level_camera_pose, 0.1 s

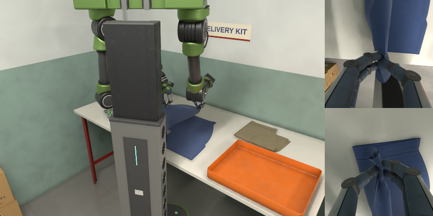R 249 793 1673, 0 100 0, 74 0 -68, 1, tips 0 -6 146, 12 13 146, -12 13 147. L 4 650 1401, 0 100 0, 74 0 -67, 0, tips 0 10 144, 12 -3 146, -12 -4 147. Base. Camera 1704, -1 43 90, 100 2 0
R562698668500600500574500432001t500500500i500500500m500500500 L501663600500600500574500433000t500500500i500500500m500500500 B500500500

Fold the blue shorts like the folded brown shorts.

R562698668500600500574500432000t500527482i500479490m500477489 L501662600500600500574500433000t500476487i500519490m500520489 B479461500
